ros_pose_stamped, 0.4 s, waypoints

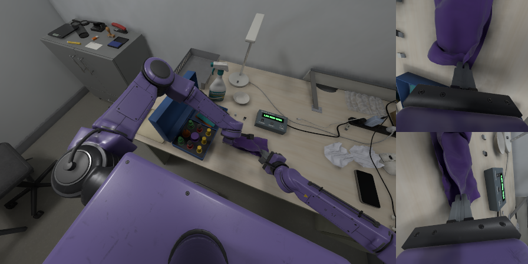R 463 -190 32, 68 34 -65, 69 -1 72, 2. L 465 -2 26, 26 -7 -96, -97 1 -26, 3. Base. Head 25 62. Camera 109 27 697, 43 20 -88, 42 -91 0
right_pose: {position: {x: 0.4626, y: -0.1895, z: 0.0323}, orientation: {x: 0.596, y: 0.686, z: 0.386, w: 0.160}}
right_gripper: {position: 0.0020}
left_pose: {position: {x: 0.4648, y: -0.0020, z: 0.0259}, orientation: {x: -0.694, y: 0.707, z: -0.118, w: 0.067}}
left_gripper: {position: 0.0026}
base: {forward: 0.0000, left: 0.0000, turn_left: 0.000}
head: {pan: 0.435, tilt: 1.082}

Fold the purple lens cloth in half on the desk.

right_pose: {position: {x: 0.4584, y: -0.1888, z: 0.0321}, orientation: {x: 0.596, y: 0.686, z: 0.386, w: 0.160}}
right_gripper: {position: 0.0033}
left_pose: {position: {x: 0.4578, y: 0.0016, z: 0.0303}, orientation: {x: -0.683, y: 0.704, z: -0.164, w: 0.105}}
